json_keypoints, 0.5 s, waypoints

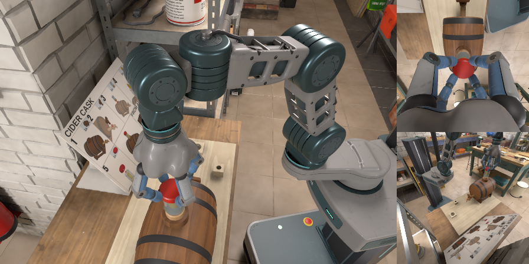R 596 79 337, 0 0 -100, -40 92 0, 44, tips 0 -30 157, 32 0 157, 0 33 157, -31 0 157. Base. Camera 598 399 812, -13 -69 -71, -98 19 -1
{"arm": {"points": [596.4, 78.7, 457.3, 608.9, 49.4, 337.3, 583.4, 107.9, 337.3], "thumb": [0.0, -29.6, 156.8], "index": [31.8, 0.0, 157.0], "middle": [0.0, 33.2, 157.2], "ring": [-31.0, 0.0, 156.9]}, "base": [0.0, 0.0, 0.000]}

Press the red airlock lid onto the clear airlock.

{"arm": {"points": [595.9, 78.5, 445.0, 605.5, 55.8, 325.0, 585.8, 101.1, 325.0], "thumb": [0.0, -2.6, 142.8], "index": [-11.2, 3.0, 131.0], "middle": [0.0, -10.6, 130.9], "ring": [11.0, 3.0, 130.0]}, "base": [0.2, 0.0, 0.000]}
